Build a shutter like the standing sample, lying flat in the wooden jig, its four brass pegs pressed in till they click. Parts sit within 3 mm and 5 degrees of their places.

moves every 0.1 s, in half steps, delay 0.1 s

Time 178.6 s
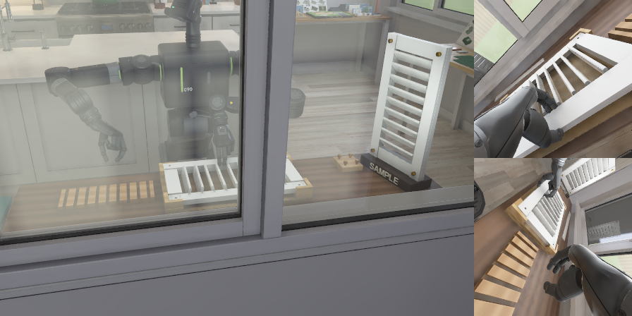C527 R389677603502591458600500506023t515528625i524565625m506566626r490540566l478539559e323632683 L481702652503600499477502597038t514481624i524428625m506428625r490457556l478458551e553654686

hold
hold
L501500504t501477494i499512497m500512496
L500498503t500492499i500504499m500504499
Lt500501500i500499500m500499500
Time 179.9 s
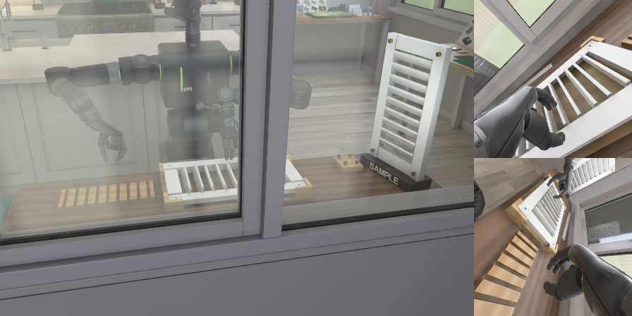C527 R389677603502591458600500506023t515528625i524565625m506566626r490540566l478539559e323632683 L493691643503600497479504598054t514488624i524419626m506419626r490459561l478460555e563645692

L585496430493504501500r500501505
L583496434493502501500r500500502l500501503
L584496433492502499500r500500501e526486533
L583496431492502499500l500500501e521486527
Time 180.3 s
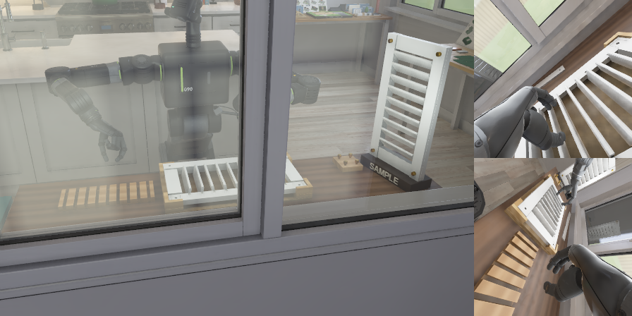C527 R389677603502591458600500506023t515528625i524565625m506566626r490540566l478539559e323632683 L508691629503600493481508598054t515488624i524419626m506419626r490460566l479461559e569643699

L583494431493504501500e516490520
L582496432493504501500e511494514
L584496433493502501500
L582496432493502501500
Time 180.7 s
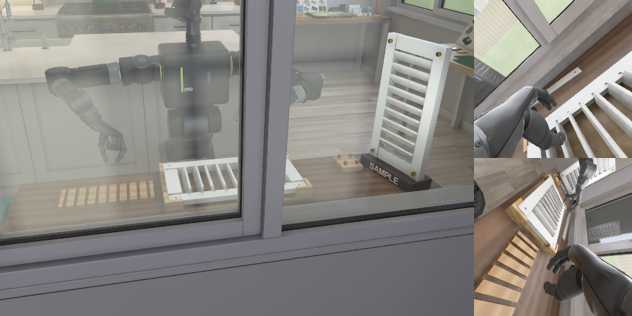C527 R389677603502591458600500506023t515528625i524565625m506566626r490540566l478539559e323632683 L528690612503599488484512598054t515488624i524419626m506419626r490460566l478461559e573640703

L582496432492502499500
L582496432492504499500
L582498432493504501500
L580502434493502501500e483496475
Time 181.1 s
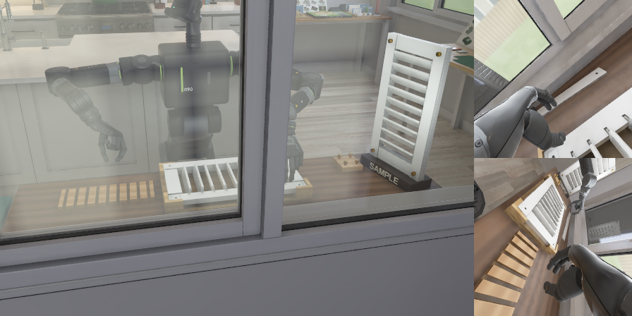C527 R389677603502591458600500506023t515528625i524565625m506566626r490540566l478539559e323632683 L543689598503599484486517598054t515488624i524419626m506419626r490460566l478461560e572641702

L575512437492502499500
L552540456
L527570479
L509568493
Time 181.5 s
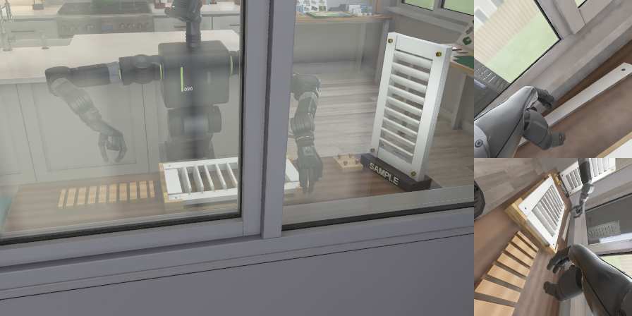C527 R389677603502591458600500506023t515528625i524565625m506566626r490540566l478539559e323632683 L556695586502598480487520597054t515488624i524419626m506419626r490460566l478461560e568642697

L502548499
L498522501
hold
hold
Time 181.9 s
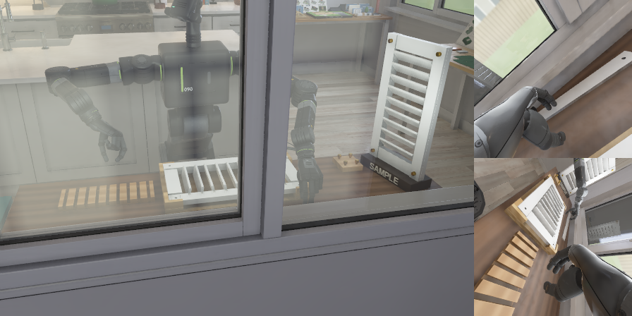C527 R389677603502591458600500506023t515528625i524565625m506566626r490540566l478539559e323632683 L557704586503598480487521597054t515488624i524419626m506419626r490460566l478461560e565647695

hold
hold
hold
L500498503
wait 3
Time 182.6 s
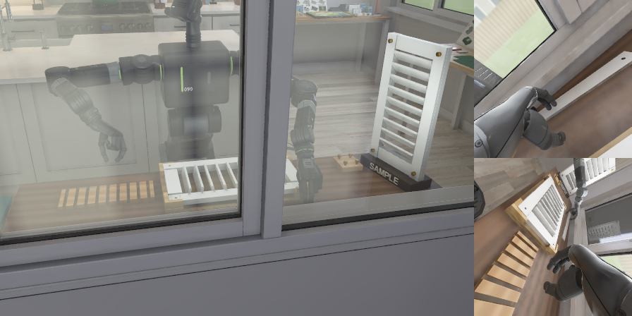C527 R389677603502591458600500506023t515528625i524565625m506566626r490540566l478539559e323632683 L557704586503598480487521597054t515488624i524419626m506419626r490460566l478461560e565647695

Lt502485500i497490500m498489500
Lt501483501i496495501m498487501
Lt503473495i497496501m498487501
Lt504471490i499498500m499487499
Lt505472488i500495500m500488499
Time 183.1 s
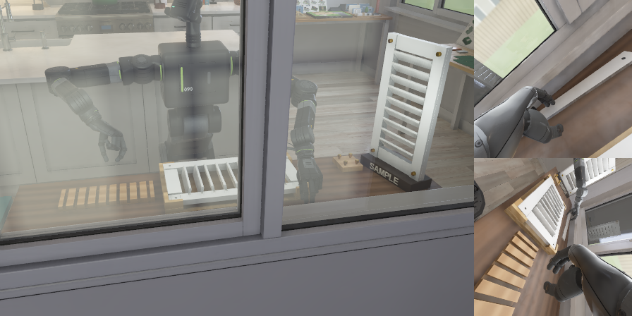C527 R389677603502591458600500506023t515528625i524565625m506566626r490540566l478539559e323632683 L557704586503598480487520597040t518464623i521412627m504405627r490460566l478461560e565647695

Lt505475484m500491499
Lt505478482i500497500
Lt504481481i500497500
Lt503485485i500497500
